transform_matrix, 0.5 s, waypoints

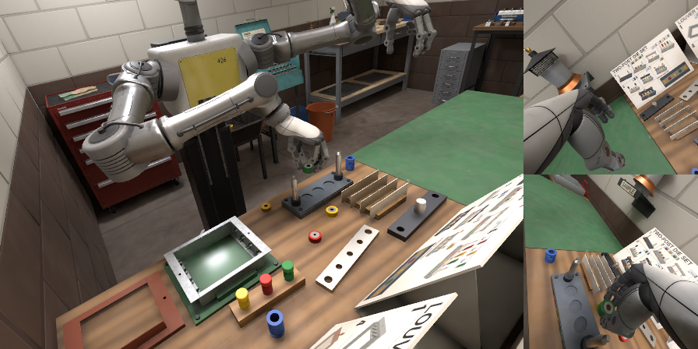R 581 9 138, 1 -1 -100, 79 61 0, 23, tips 15 29 134, 25 69 135, 6 68 135, -11 47 60. L 615 335 363, 0 0 -100, -100 0 0, 66, tips 12 -10 134, 25 -92 136, 6 -92 136, -11 -44 71. Base. Camera 1066 -433 534, -73 44 -53, 58 80 -13
right matrix: -0.612 0.790 0.008 0.581 0.790 0.613 -0.006 0.009 -0.010 0.002 -1.000 0.138; gripper: 0.023; thumb: 0.015 0.029 0.134; index: 0.025 0.069 0.135; middle: 0.006 0.068 0.135; ring: -0.011 0.047 0.060
left matrix: 0.000 -1.000 -0.002 0.615 -1.000 0.000 -0.001 0.335 0.001 0.002 -1.000 0.363; gripper: 0.066; thumb: 0.012 -0.010 0.134; index: 0.025 -0.092 0.136; middle: 0.006 -0.092 0.136; ring: -0.011 -0.044 0.071
base: 0.000 0.000 0.000

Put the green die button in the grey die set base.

right matrix: -0.713 0.701 -0.002 0.566 0.701 0.713 0.001 0.011 0.002 -0.001 -1.000 0.056; gripper: 0.008; thumb: 0.016 0.055 0.126; index: 0.024 0.058 0.131; middle: 0.006 0.054 0.128
left matrix: 0.000 -1.000 -0.001 0.615 -1.000 0.000 0.000 0.335 0.000 0.001 -1.000 0.363
base: 0.000 0.000 0.001
